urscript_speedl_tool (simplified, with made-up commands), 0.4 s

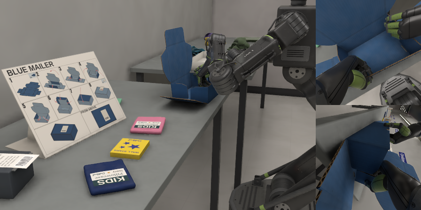R 215 411 1800, -78 51 36, -42 -1 -91, 0, tips 15 44 123, 21 57 122, 4 57 119, -12 73 122, -28 75 109. L 254 400 1582, 41 91 0, 85 -38 -37, 0, tips 14 -39 123, 22 -52 121, 5 -54 118, -12 -73 122, -28 -75 109. Base. Camera 466, 0 30 95, 100 1 0

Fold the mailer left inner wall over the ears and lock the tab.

right: speedl(in_tool([0.015, -0.002, 0.002, 0.01, -0.06, 0.01]), a=5)
right: rq_move(255)
right: set_thumb([0.004, -0.006, 0.001])
right: set_index([0.000, 0.000, 0.000])
right: set_middle([0.000, 0.000, 0.000])
right: set_ring([0.000, 0.000, 0.000])
right: set_little([0.000, 0.000, 0.000])
left: speedl(in_tool([0.000, 0.001, 0.000, 0.00, 0.00, 0.00]), a=5)
left: rq_move(255)
left: set_thumb([0.000, 0.000, 0.000])
left: set_index([0.000, 0.000, 0.000])
left: set_middle([0.000, 0.000, 0.000])
left: set_ring([0.000, 0.000, 0.000])
left: set_little([0.000, 0.000, 0.000])
set_base([0.000, 0.000, 0.000])
